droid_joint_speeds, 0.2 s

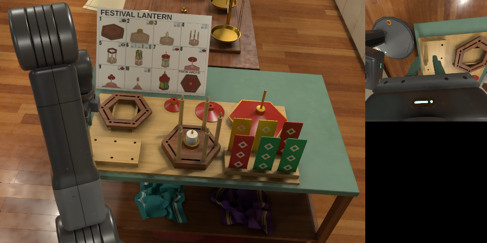R joints -51 26 102 0 52 112, 361 267 166, -1 0 -100, 88 47 -1, 34. Torso joints 441. Base. Camera -237 -355 1039, 63 32 -71, 51 -86 6

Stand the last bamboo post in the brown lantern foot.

[0.00, 0.11, 0.05, 0.00, -0.15, 0.00, 1.00, 0.000, 0.000, 0.000, 0.00]
